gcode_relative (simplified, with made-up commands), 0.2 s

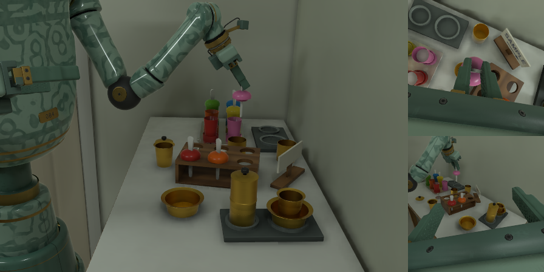R 352 -190 1169, 43 90 -7, 86 -38 35, 110. L 487 383 1057, 47 30 -83, 54 -84 0, 16. Base. Camera 825 -706 1326, -36 86 -35, 92 39 2

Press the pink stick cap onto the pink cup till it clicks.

T2 G91 G1 X-19.3 Y42.7 Z-6.7 A-0.1 B0.0 C0.7 S0.0
